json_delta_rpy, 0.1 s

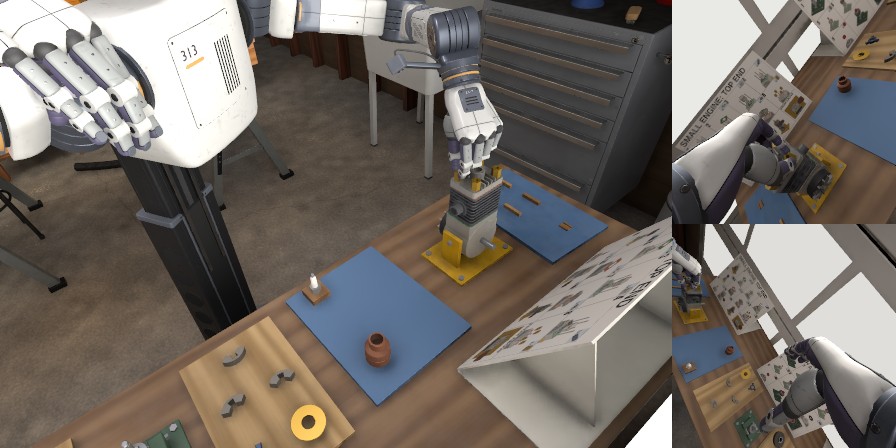R 293 -344 494, 0 0 -100, 100 0 0, 96, tips 15 -12 123, 21 106 124, 4 106 125, -13 107 122, -28 104 102. L 559 61 215, 0 0 -100, -58 81 0, 0, tips 18 -35 124, 16 -57 125, 6 -44 68, -10 -40 60, -21 -40 54. Base. Camera 659 -577 668, -37 65 -67, 91 41 -10

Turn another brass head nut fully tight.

{"left": {"position": {"x": -0.3, "y": -0.1, "z": 0.4}, "rotation": {"roll": 0.0, "pitch": -0.1, "yaw": -1.7}, "middle": {"middle_x": 0.0, "middle_y": 0.0, "middle_z": -0.9}}}
